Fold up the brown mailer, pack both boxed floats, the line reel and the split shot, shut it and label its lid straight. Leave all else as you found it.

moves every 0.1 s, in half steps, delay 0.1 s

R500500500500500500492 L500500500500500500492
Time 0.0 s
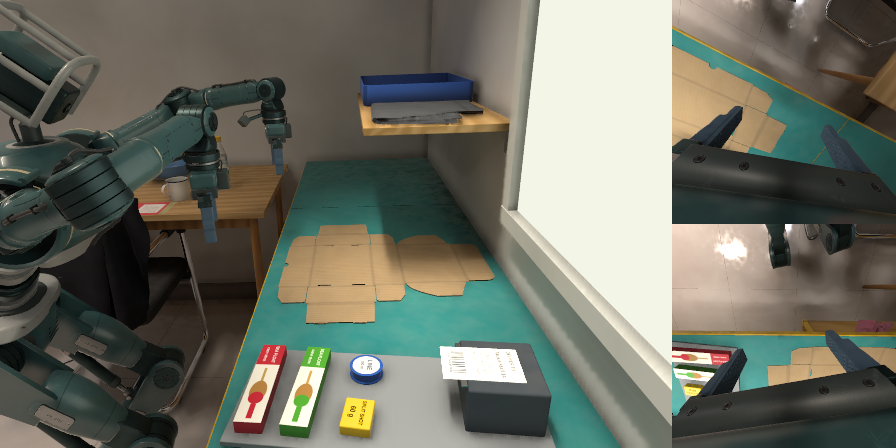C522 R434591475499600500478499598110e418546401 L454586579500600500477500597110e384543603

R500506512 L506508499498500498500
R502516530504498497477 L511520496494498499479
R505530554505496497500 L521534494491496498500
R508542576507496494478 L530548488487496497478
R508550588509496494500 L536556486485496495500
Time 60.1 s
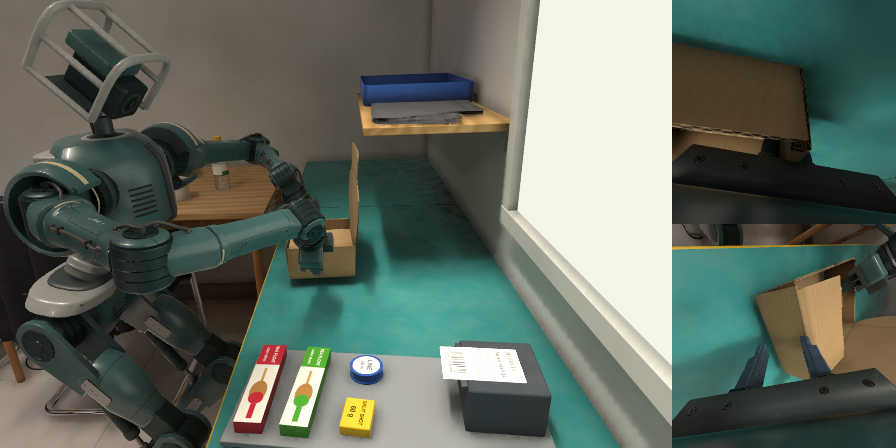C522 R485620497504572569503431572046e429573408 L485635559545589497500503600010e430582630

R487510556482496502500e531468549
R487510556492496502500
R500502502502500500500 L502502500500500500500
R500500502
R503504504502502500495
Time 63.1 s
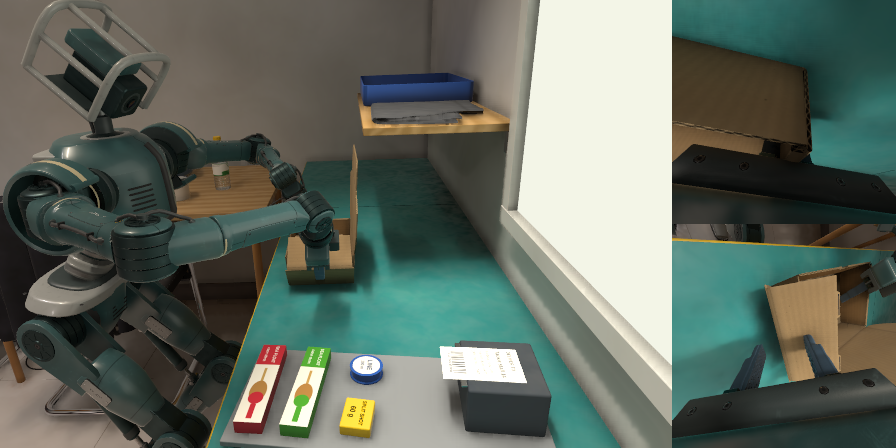C522 R487619491498579562498438579054e429571409 L485636561545589501499499600009e431583629

hold
R502502520 L499526496
R502504538 L499516494
R502504547496502501500 L498514492
R501504543494502501500
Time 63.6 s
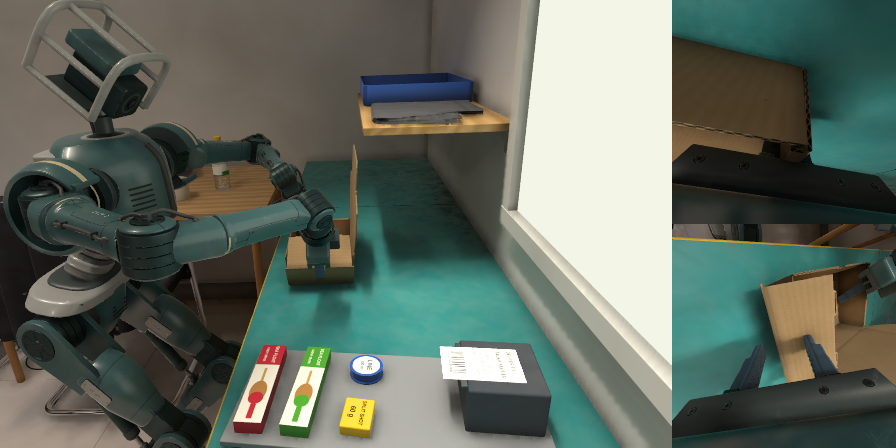C522 R487620495498579562498438579054e431571411 L485636561545589501499499600009e431583629

R500506541492502500500
R501508536492500500500
R501506535492500500500
R500506531494500499500
R500504518
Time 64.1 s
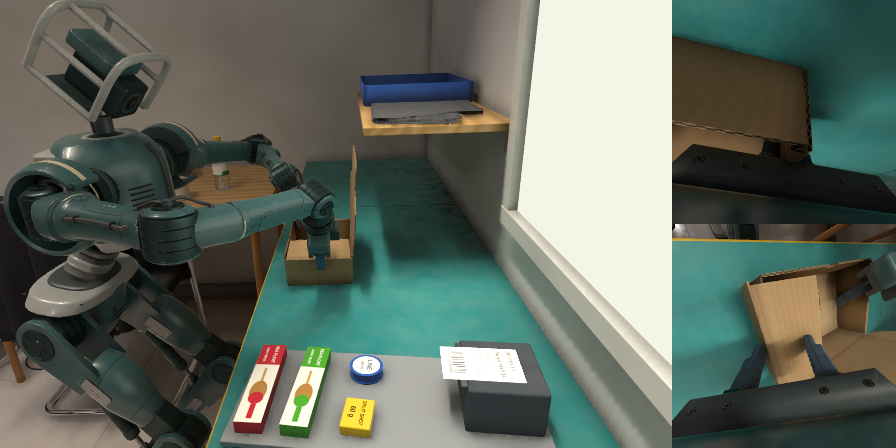C522 R487621505499583556499444583054e435569419 L485636560545589501500499600009e432583629

hold
hold
hold
R497506507491504494497
R497512507479508486495e502460512
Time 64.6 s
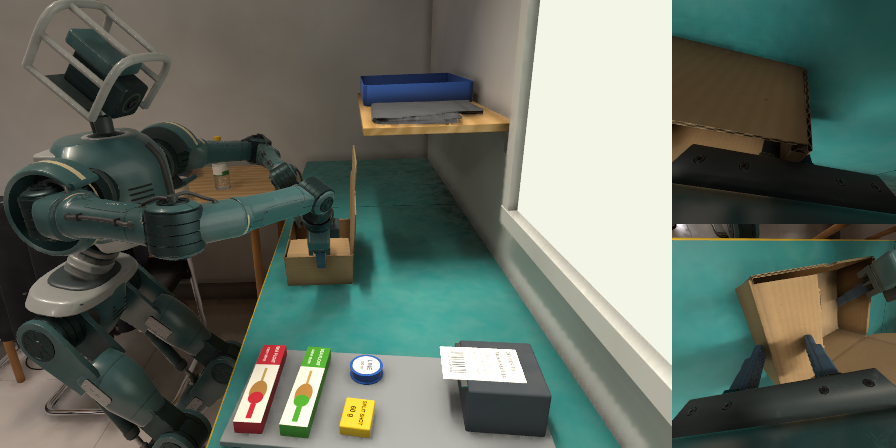C522 R487621507500584553499447584054e436568421 L485636560545589501500499600009e432583629

R496514509476510483500e504448520
R494516511476508483500e505458523
R494520511476506483500e506464529
R496524509476506485496
R496528509476506485500
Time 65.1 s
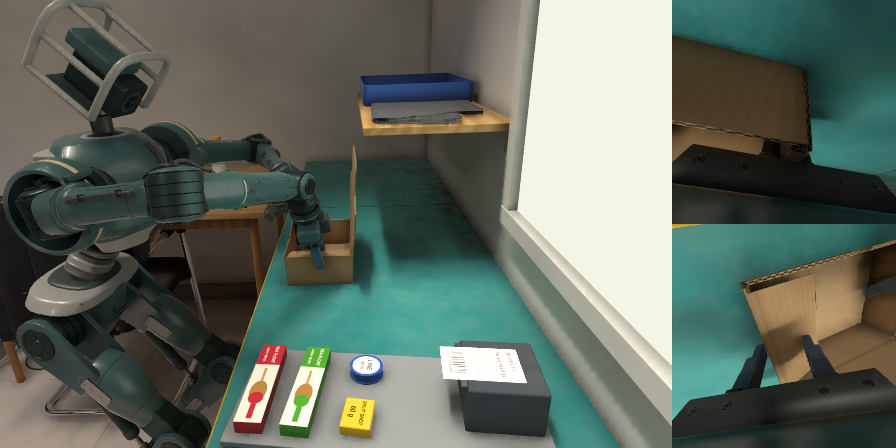C522 R486624506519594530499470595048e437556426 L485636560545589501500499600009e432582629

R496530511476504483496
R498530509479504480500
R498534509481502479494
R499536504481502477500
R497538505483500479494
